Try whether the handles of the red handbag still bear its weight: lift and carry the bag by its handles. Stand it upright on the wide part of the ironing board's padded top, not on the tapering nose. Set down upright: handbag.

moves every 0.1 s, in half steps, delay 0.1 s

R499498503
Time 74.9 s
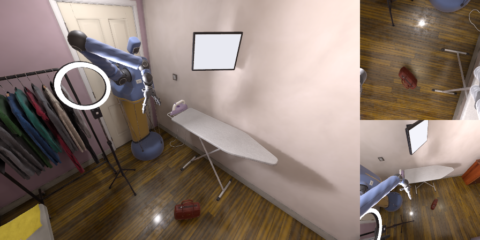C536 R434657516500600500560500580152t500408677i515590678m485590678e331527511

R500494504
R500484504e500492496
R500472504e500478496
R500460504e500466496
R499452503e499462498
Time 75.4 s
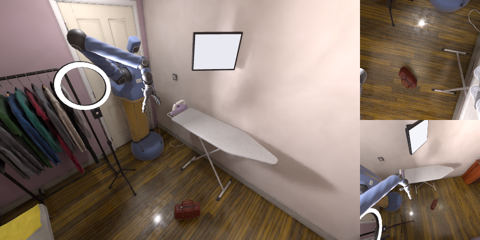C536 R434654516500600500560500580152t500408677i515590678m485590678e331525511

R499442503e496458500
R500448504e497460499
R500456504e500464496
R499460503e502464495
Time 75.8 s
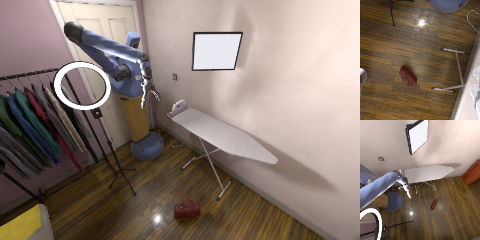C536 R434644516501600500560500580152t500408677i515590678m485590678e331515512

R499456503e500462496
R500454504e500462496
R498454505e500462496
R498454505e500462496
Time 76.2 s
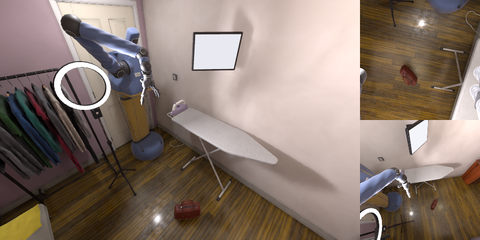C536 R434635516500600500560500580152t500408677i515590678m485590678e331506512

R499456503e500462496
R499456503e500462496
R500454504e500462496
R500456504e500462496
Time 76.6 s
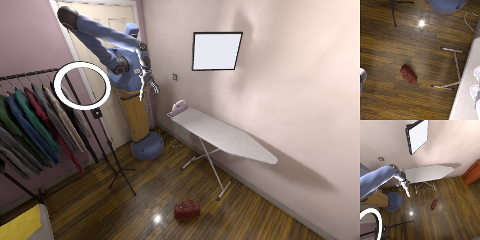C536 R434626516500600500560500580152t500408677i515590678m485590678e331497512

R500456504e500462496
R500456504e500464496
R500462504e501468493
R499474503e504474491
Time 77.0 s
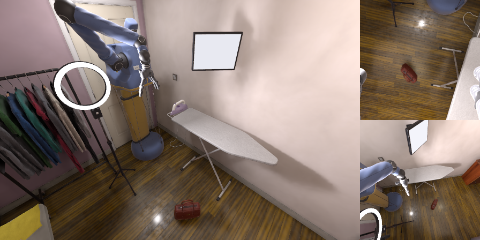C536 R434617516500600500560500580152t500408677i515590678m485590678e331488512

Re502488492
hold
hold
R498494505
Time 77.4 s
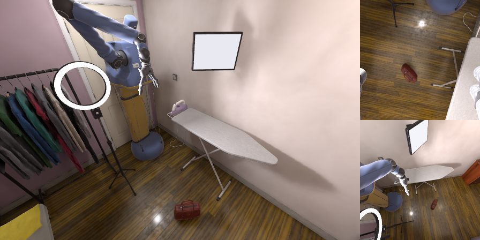C536 R434614516500600500560500580152t500408677i515590678m485590678e332484511

hold
hold
hold
R499494503
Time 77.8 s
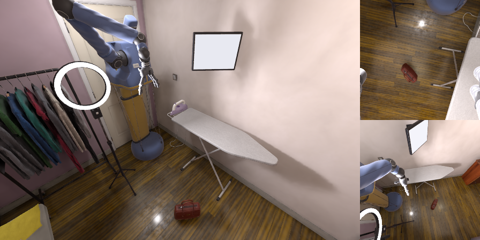C536 R434614516500600500560500580152t500408677i515590678m485590678e331484511

R499492503
R497490502499502498500
R497488502
R494486501501504497500e485498502
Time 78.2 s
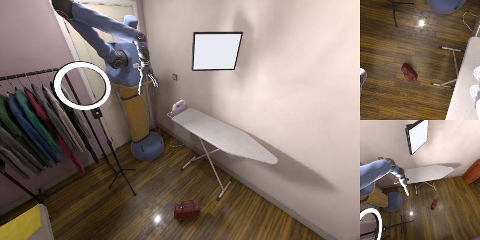C536 R433613516501600500561500579152t500408677i515590678m485590678e330484511

R494484501501504497500e482494505
R494482501500504496500e480496505
R491480500500504496500e475498505
R491476500500506496500e473498506
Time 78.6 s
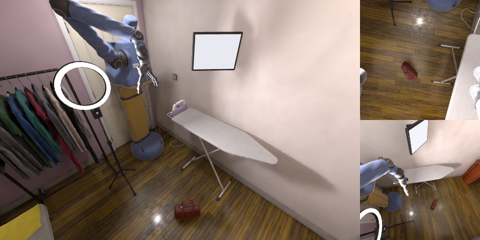C536 R432610515504600500563498578152t500408677i515590678m485590678e327482513

R488476500500506496500e472496507
R488474500500506496500e470496508
R488472500502506495500e465496508
R488470500502506495500e463496512
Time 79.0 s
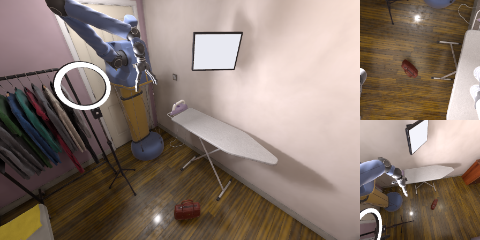C536 R430605515507600500566495575152t500408677i515590678m485590678e320480515

R487468501501508493500e461496513
R485468502501508493500e459498512
R485466502501508493500e457498513
R484466500501508493500e455498514
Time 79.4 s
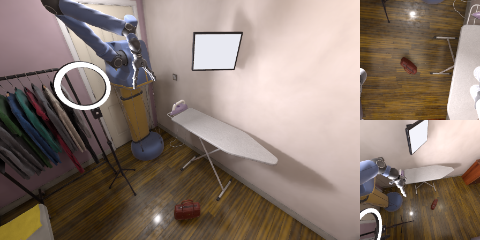C536 R427599514512599500570491571152t500408677i515590678m485590678e312478519

R483464503502508492500e451500514
R481464504502508492500e449500515
R481464504502508492500e447502516
R481462504502510492500e445504517
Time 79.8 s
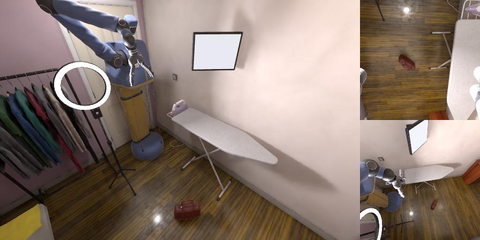C536 R424591513519598501573486566152t500408677i515590678m485590678e301478523

R481462506504510491500e444506518
R481462506503508489500e441508517
R479462507503508489500e441510517
R480464509504508491500e443512516
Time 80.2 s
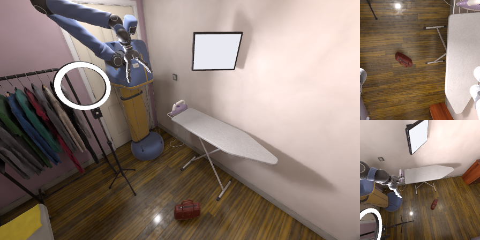C536 R420584514526596501576478561152t500408677i515590678m485590678e289478528

R480464509506508490500e444516518
R478464510505508488500e439518518
R477464513505508488500e439520518
R478464515506508490500e443520516
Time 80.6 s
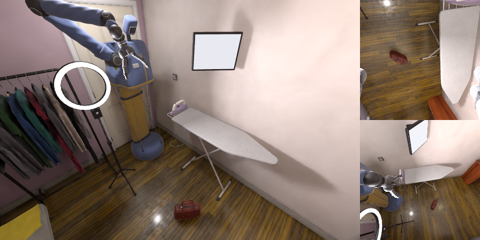C536 R415577515534594503578470555152t500408677i515590678m485590678e277480533

R480466514506506490500e443524516
R481466515505506488500e443526516
R479468516506506487500e444530518
R480468518507506489500e443530516
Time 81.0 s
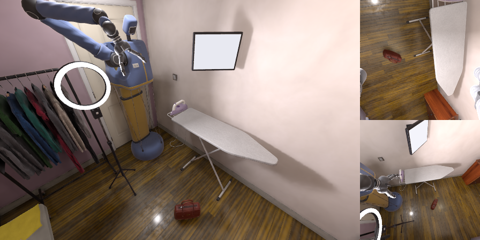C536 R411570518543590505578461549152t500408677i515590678m485590678e265484537

R480468518507506489500e446532514
R482468517506504490500e448532514
R480470518506504490500e448536514
R481472520507504489500e450538513
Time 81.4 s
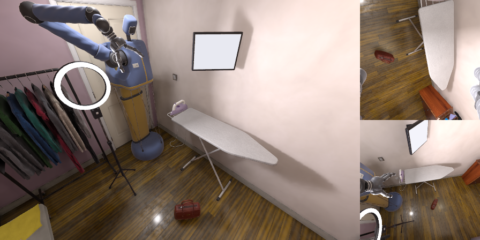C536 R407563520550586508576452544152t500408677i515590678m485590678e254490541

R482472522507502489500e451538512
R482474522506502490500e453540511
R485476522506502490500e456540511
R485476522507502489500e458540510
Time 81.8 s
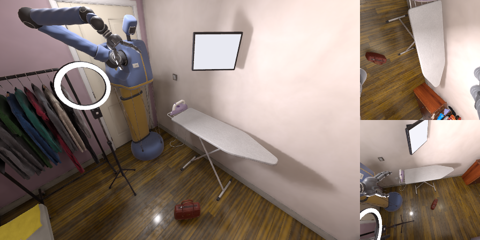C536 R403558524558581510572444540152t500408677i515590678m485590678e244497544

R485476522508502491500e461540508
R487478521507500492500e463540507
R487480521504500491500e465540508
R487480521504500491500e465540506
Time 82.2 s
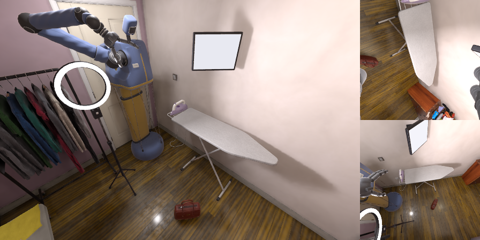C536 R400553528564576514568436536152t500408677i515590678m485590678e237504547

R487480521507500492500e468540504
R489482520507498492500e473538506
R490482519505498493500
R490482519503500494500
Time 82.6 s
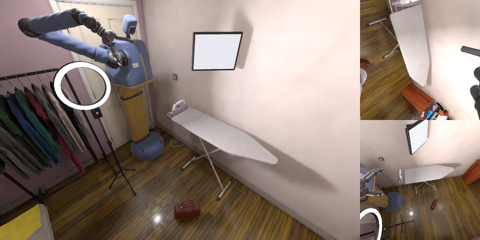C536 R398550532568571517564431534152t500408677i515590678m485590678e231511548

R492484518504500495500
R492486518506498494500e479532503
R494488517504498495500
R494488517504498495500
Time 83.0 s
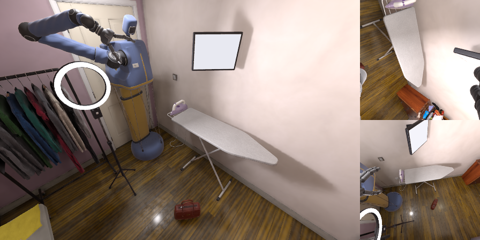C536 R396547535571567520560427532152t500408677i515590678m485590678e227517549

R495490516504498495500
R496490514502500496500
R495490512502500496500e484520509
R496492514
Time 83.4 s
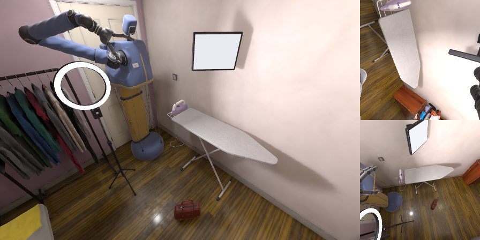C536 R394545538573564522558424530152t500408677i515590678m485590678e224521548

R497492511501498497500
R499492510501498497500
hold
R500496504
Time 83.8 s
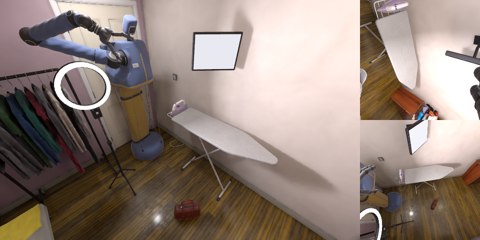C536 R393544539574563523556423530152t500408677i515590678m485590678e223524549

hold
hold
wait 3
R502496508
hold
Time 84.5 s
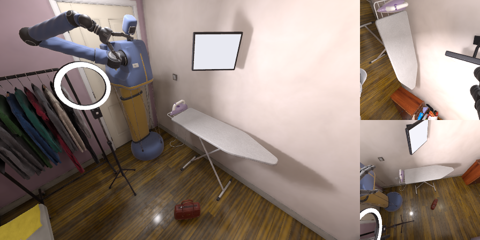C536 R393544539574563524556423530152t500408677i515590678m485590678e223524549

hold
hold
R499488487505504497500t500506500i500494500m500494500
R499478466512510493500t500512500i500488500m500488500
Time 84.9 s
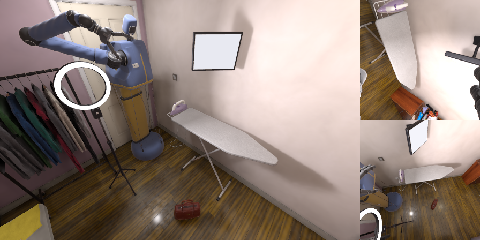C536 R393543540574563524556422529152t500408677i515590678m485590678e223524549

R496468445518514492500i500489500m500489500
R494462430522518490500t500510499i500490499m500490499e490538490
R493458423525522488500t500507499i500490499m500490499e491540492
R494458425526522490500t500506500i500489500m500489500
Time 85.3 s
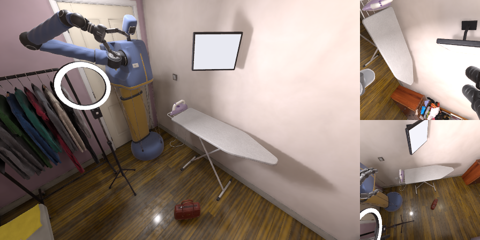C536 R392536526581553523552416511131t500422677i515576678m485576678e221531546

R494456425526522490500t500506500i500488500m500488500
R496456424524522489500t500507500i500488500m500488500
R496456424524522489500t500508500i500488500m500488500
R494456425525522488500t500508500i500488500m500488500
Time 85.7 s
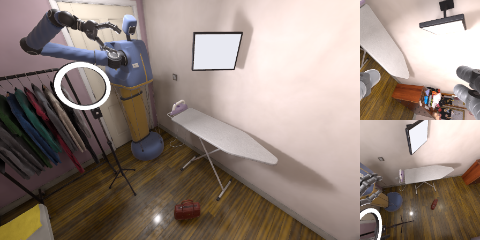C536 R391527508589542519545412486109t500430677i515562678m485562678e221539541

R494456425525522488500t500508500i500488500m500488500
R494458425524522489500t500508500i500488500m500488500e502522487
R495464438520518491500t500509500i500495500m500495500e500518491
R498472455514514492500t500510500i500495500m500495500e501516493
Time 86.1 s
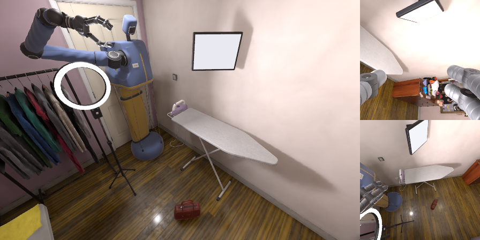C536 R389518491594532513534413463086t500440677i515548678m485548678e222544536

R499482478507508496500t500510500e498512497
R501492497t500510500e497504502
Rt500504500i500495500m500495500
Rt500502500i500499500m500499500
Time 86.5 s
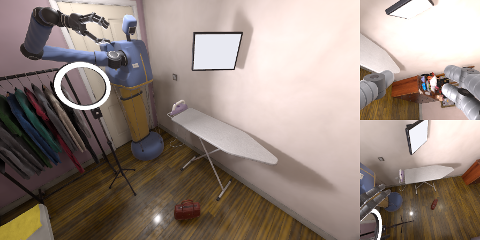C536 R389515486595529510530415457071t500451677i515545678m485545678e223546535

Rt500505500i500496500m500496500
Rt500502500i500502500m500502500
Re496514498
Ri500502500m500502500e501528486
